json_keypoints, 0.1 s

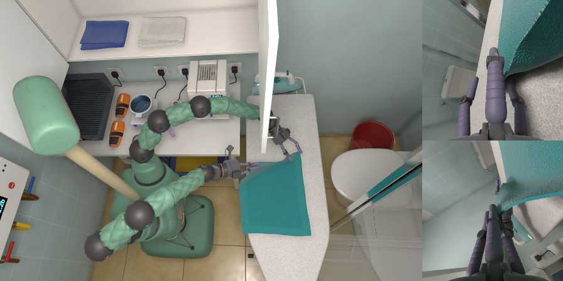R 567 129 1033, 91 28 -31, -26 -21 -94, 7. L 754 216 930, 56 -72 -40, -83 -45 -34, 66. Camera 543 -349 2297, -13 43 -89, 99 5 -12
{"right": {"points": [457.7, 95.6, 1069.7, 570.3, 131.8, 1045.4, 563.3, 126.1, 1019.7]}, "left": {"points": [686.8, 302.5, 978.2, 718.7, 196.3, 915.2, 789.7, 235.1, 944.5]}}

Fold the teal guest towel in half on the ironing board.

{"right": {"points": [457.3, 95.9, 1069.9, 569.0, 131.3, 1042.2, 563.8, 127.2, 1023.4]}, "left": {"points": [699.5, 299.4, 980.5, 735.0, 198.0, 911.8, 803.9, 232.8, 949.9]}}
